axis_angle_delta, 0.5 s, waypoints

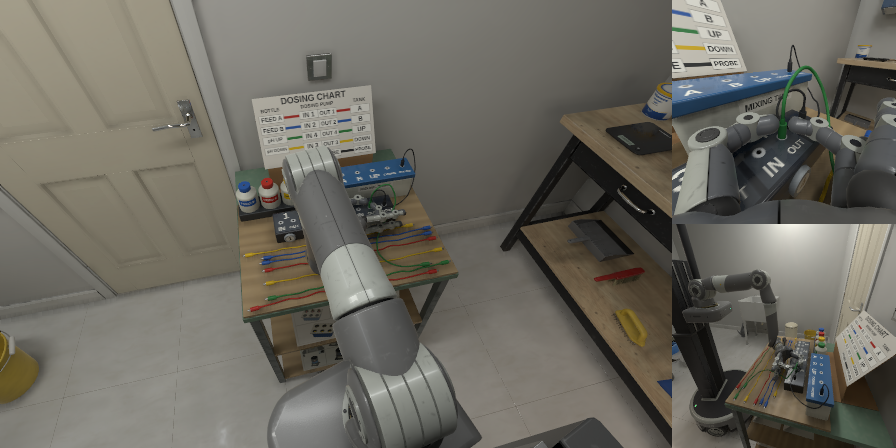R 637 -339 853, 46 -89 -1, -89 -46 0, 11, tips 0 -18 159, 30 120 161, 0 16 159, -30 117 164. Base. Head -28 50. Camera 8 121 1665, 57 -30 -77, -46 -89 0

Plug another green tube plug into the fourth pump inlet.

position: -3.8 6.1 1.7; rotation: 0.93 0.34 -0.09 2.4; gripper: 1.5; thumb: 0.0 -0.2 -0.1; index: 0.0 0.5 -0.4; middle: 0.0 0.3 0.0; ring: 0.0 0.7 -0.7
base: 0.0 0.0 0.0
